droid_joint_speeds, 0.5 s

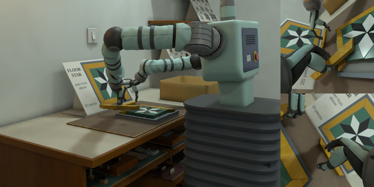R joints 60 36 -59 85 60 -71 64, 581 -87 63, -2 0 -100, 95 30 -2, 52, tips 12 7 105, 20 71 106, 6 71 105. L joints 88 46 -104 88 95 -24 11, 536 74 68, 0 1 -100, -54 84 0, 20, tips 12 -23 104, 20 -56 106, 6 -56 105. Torso joints 269. Base. Camera -440 1390 423, 54 -83 -18, -84 -54 0

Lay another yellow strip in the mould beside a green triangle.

[0.07, -0.16, 0.06, -0.47, -0.14, -0.08, 0.32, 0.36, 0.000, 0.000, 0.000, 0.000, 0.000, 0.000, 0.000, 0.000, 0.000, -0.36, -0.14, 0.61, -0.02, 1.12, -1.18, -1.89, 0.93, 0.000, 0.000, 0.000, 0.000, 0.000, 0.000, 0.000, 0.000, 0.000, -0.002, 0.000, 0.000, 0.000]
